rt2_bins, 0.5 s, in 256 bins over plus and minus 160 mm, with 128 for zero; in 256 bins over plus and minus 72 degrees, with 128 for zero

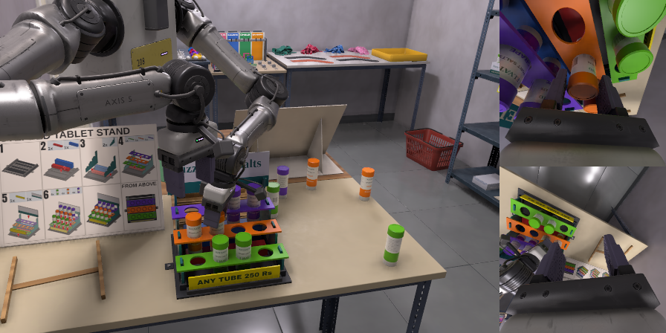R 342 -360 360, 0 0 -100, -39 -92 0, 60. L 296 -124 138, -17 -1 -99, -2 -100 1, 46. Base. Camera 619 -957 695, -25 87 -42, 96 28 2

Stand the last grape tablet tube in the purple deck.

0 128 128 128 128 128 128 92 128 128 165 128 128 128 131 128 128 128
